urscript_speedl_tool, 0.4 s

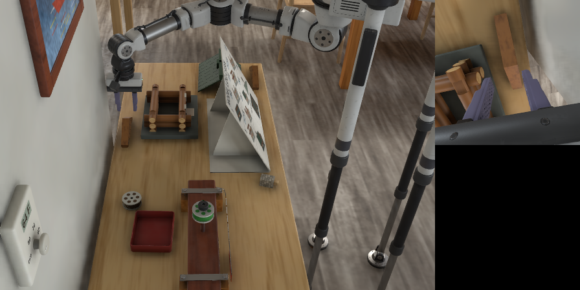R -275 989 1427, 0 100 -1, -100 0 -3, 42. Base. Camera 1094, 2 63 78, 100 -3 0

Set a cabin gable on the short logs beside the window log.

speedl(in_tool([0.015, 0.005, 0.083, 0.00, 0.00, -0.01]), a=5)
rq_move(157)
set_base([0.000, 0.000, 0.000])
